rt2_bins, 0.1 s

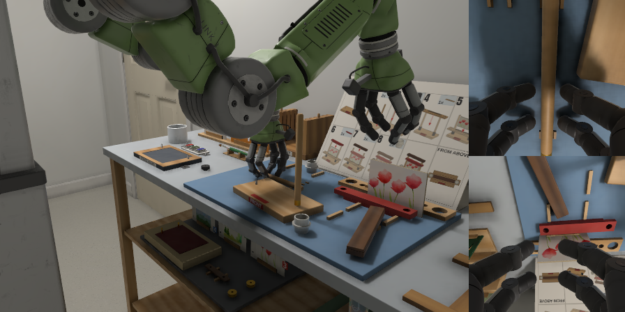R 506 -216 215, 34 -1 -94, 4 100 0, 23, tips 18 -19 147, 18 19 147, -18 19 147, -18 -19 147. L 542 151 28, 0 0 -100, -100 0 0, 23, tips 18 20 147, 18 -19 147, -18 -19 147, -18 20 147. Base. Camera -145 -593 381, 58 76 -29, 79 -62 -2

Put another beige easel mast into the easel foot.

0 128 128 128 128 128 128 208 128 128 128 128 128 128 128 128 128 128 128 128 128 128 128 128 128 128 208 128 128 128 128 128 128 128 128 128 128 128 128 128 128 128
